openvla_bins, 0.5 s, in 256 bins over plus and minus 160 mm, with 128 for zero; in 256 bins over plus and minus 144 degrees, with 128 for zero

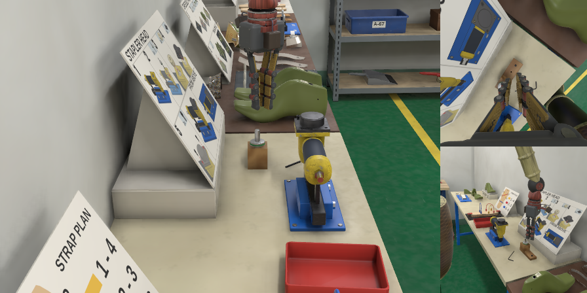R 92 -106 1326, 1 92 39, 83 -23 51, 13. Base. Camera 1355, -3 -92 -39

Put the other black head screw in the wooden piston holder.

144 102 62 127 107 119 25 128 128 128
